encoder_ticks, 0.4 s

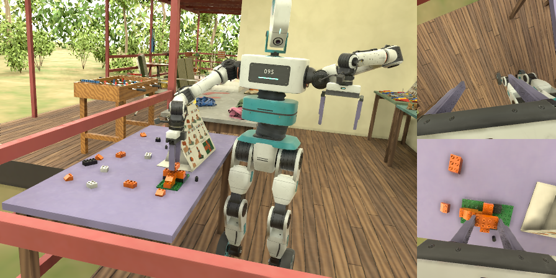R joints 56 31 -54 66 -123 92 104, 562 -275 79, 0 0 -100, -98 -19 0, 62. L joints -3 114 12 124 114 -83 36, 329 361 326, 0 0 -100, 0 -100 0, 128. Torso joints 400. Base. Camera 1879 439 618, -89 -38 -26, -41 91 7
2681,2403,1432,2801,651,3092,3234,62,2009,3342,2185,3463,3347,1101,2460,128,400,0,0,2048

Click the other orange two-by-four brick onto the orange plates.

2682,2397,1427,2791,648,3090,3232,53,2009,3342,2185,3463,3347,1101,2460,128,400,0,0,2048
